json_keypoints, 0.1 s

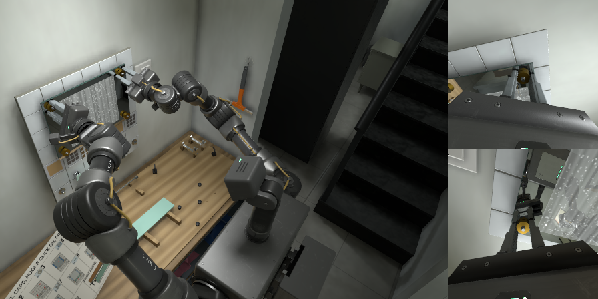R 719 -189 650, 100 -6 0, 5 87 -49, 24. L 732 81 650, 100 -6 0, -2 -42 91, 24. Base. Camera -57 506 1315, 31 -64 -70, -84 -54 12
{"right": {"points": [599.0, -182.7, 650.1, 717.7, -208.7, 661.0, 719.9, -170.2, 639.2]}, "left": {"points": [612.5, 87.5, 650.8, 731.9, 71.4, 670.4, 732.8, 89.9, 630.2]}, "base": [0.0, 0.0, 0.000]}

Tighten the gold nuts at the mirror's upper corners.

{"right": {"points": [598.5, -182.0, 650.5, 717.4, -206.3, 649.9, 719.3, -171.0, 649.9]}, "left": {"points": [612.4, 86.9, 651.6, 731.5, 66.7, 662.3, 732.9, 93.8, 639.8]}}
